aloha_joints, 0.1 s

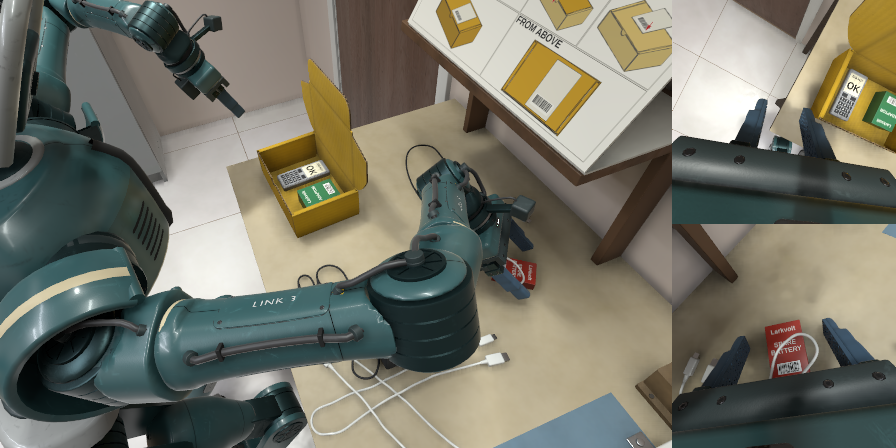R joints 105 36 -124 88 60 -78 113, 600 -332 26, 42 -56 -72, -80 -60 0, 88. L joints 126 68 -106 139 87 -84 74, 373 240 139, 42 3 -91, 6 -100 0, 40. Torso joints 265. Base. Camera 160 -525 624, 32 58 -75, 83 -56 -8
[2.192, 1.186, -1.855, 2.429, 1.521, -1.468, 1.289, 0.36, 1.826, 0.626, -2.164, 1.528, 1.039, -1.367, 1.966, 0.80, 0.265, 0.000, 0.000, 0.000]

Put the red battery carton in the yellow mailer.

[2.192, 1.186, -1.855, 2.429, 1.521, -1.468, 1.289, 0.36, 1.808, 0.629, -2.166, 1.504, 1.026, -1.345, 1.958, 0.80, 0.265, 0.000, 0.000, 0.000]
